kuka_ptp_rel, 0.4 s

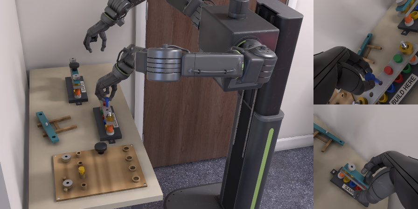R joints 126 75 -124 122 -110 60 -129, 494 -309 214, 0 0 -100, 100 1 0, 35, tips 13 16 105, 19 63 105, 5 63 105, -8 34 55, -18 33 50. L joints 100 10 -111 104 55 -66 93, 491 -74 121, 0 0 -100, -97 25 0, 11, tips 13 -27 104, 20 -51 105, 6 -50 105, -8 -34 48, -18 -34 44. Torso joints 707. Base. Camera 666 1125 856, -25 -81 -53, -96 27 4

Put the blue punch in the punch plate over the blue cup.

L: PTP_REL {A1 -0.52, A2 -0.03, A3 -0.28, A4 -0.08, A5 -0.65, A6 0.13, A7 0.28}
L: GRIP(0.0)
